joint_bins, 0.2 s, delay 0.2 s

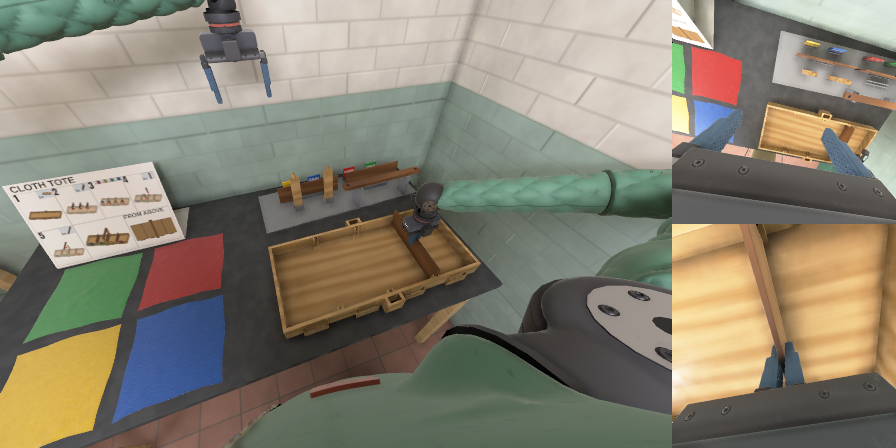R joints 68 84 -96 128 69 -70 49, 500 -460 72, 0 -1 -100, -2 -100 1, 5. L joints 107 23 -90 89 -75 96 -113, 795 -26 509, 0 0 -100, 0 -100 0, 110. Torso joints 776. Base. Head -20 48. Camera 135 -31 714, 62 -23 -75, -34 -94 0

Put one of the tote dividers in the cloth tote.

128 128 128 127 128 128 128 0 128 128 128 128 128 128 128 255 128 128 128 128 128 128
